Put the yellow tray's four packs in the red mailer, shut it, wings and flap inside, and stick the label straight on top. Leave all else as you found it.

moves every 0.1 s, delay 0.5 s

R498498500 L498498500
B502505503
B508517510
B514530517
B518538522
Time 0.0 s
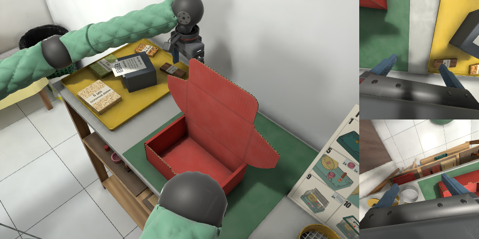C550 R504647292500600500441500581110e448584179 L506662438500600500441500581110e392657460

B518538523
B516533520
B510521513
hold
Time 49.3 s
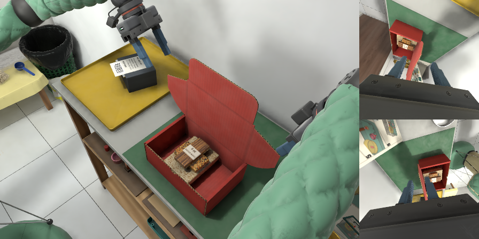C550 R556629341477594525427500431030e478596239 L487630412544579458565504576063e363638494

hold
R497505502 L502503496499500499467
R495513504 L505509492e508507495
R494520505 L507515489500499499500
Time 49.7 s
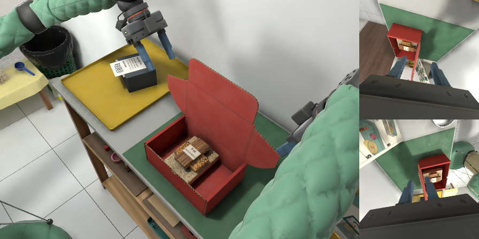C550 R556629341477594525427500431030e478596239 L488633413543577453573500568063e364644494

R494521505 L508516488
R493521506 L509516488
R493520506 L509515489
R493517505 L506513491
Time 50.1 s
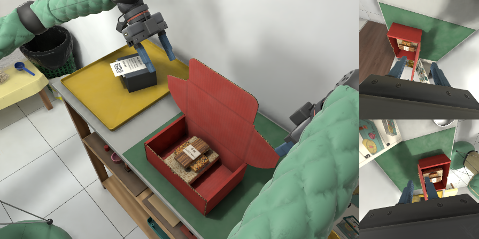C550 R555631342477594525427500431030e478596239 L489635412544576453573500568063e364645494

R494512504 L504509493
R496505502 L501504497
L499500499
hold
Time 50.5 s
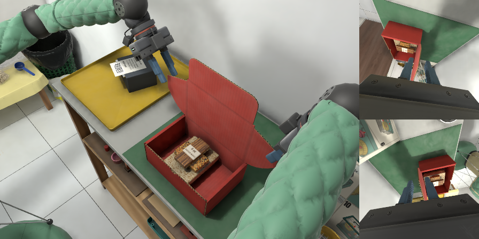C550 R553642344477594524427500431030e479599237 L494642407545576453572500569030e367647492

hold
R498498500500500500470 L499498500500500500470
hold
hold
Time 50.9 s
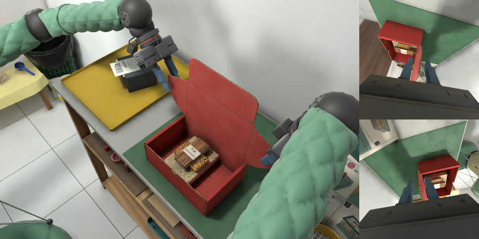C550 R552647345476594525427500431030e480601237 L496646404545576453572500569030e370650490

hold
hold
hold
hold
R498497499501501500500 L498499500500499500500
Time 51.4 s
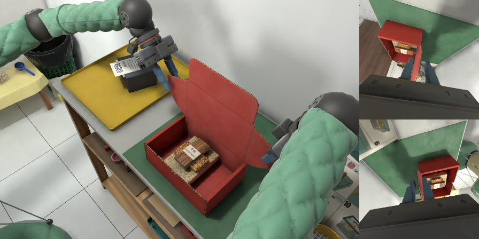C550 R552647345476594525427500431007e480601237 L496646404545576453572500569018e370650490

R498497498501502499500 L497499499500497500500
R497497498501505499500 L496499498501495499500
R495497497501508500500 L495499497501493499500
R493498495502512500500 L493499495501488499500e498492501
R491498494502516499500 L492499493501484499500e496487502
R490498493502518499500 L492499492501483499500
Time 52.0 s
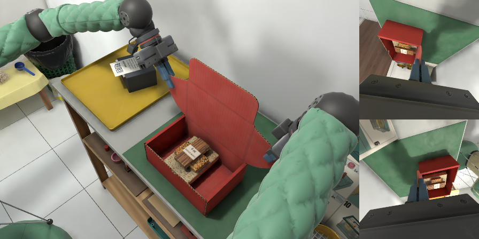C550 R552647345477594525427500432002e479601236 L496646404545576454572500570002e370650490

R489498494502518499500 L492499492501482499500
R489499495503519499500 L493500491501481498500
R489498496503518499500 L494500491501482498500
R489499497502518500500 L494500491501482499500
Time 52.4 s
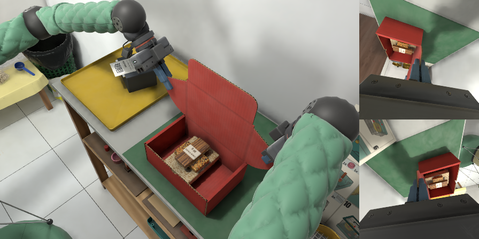C550 R550647344481594529420502441002e478603231 L494646403551576460563498578002e368647491

R489499498502519500500 L495500491501482499500
R488499498503518500500 L495500490501482498500
R488499498503518499500 L496500490501482498500
R488499499503518500500 L497500489500483498500e517487483
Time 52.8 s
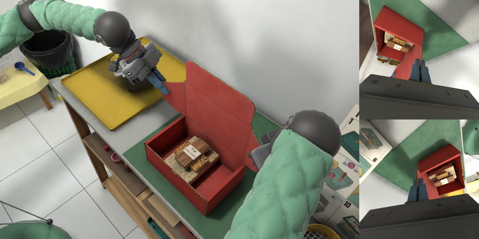C550 R546647341492593536407505465002e473607221 L492647399563574477539496592002e366640492

R488499499503518500500 L497501490500482498500e519488481
R488499500503517500500 L498501490500483498500e520491480
R488500501503518500500 L498501490500482498500e522493478
R489500502503518500500 L499501490500483498500e522495477
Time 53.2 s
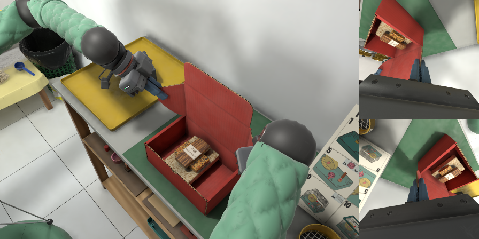C550 R541647340505591540400507495002e469612212 L490647394570572499509493599002e371633487

R489499502504518500500 L500501490499482497500e523495475
R489499503504518501500 L500501490499482497500
R489499503504517501500 L501501490499483498500
R490500504503517501500 L502501491499483497500
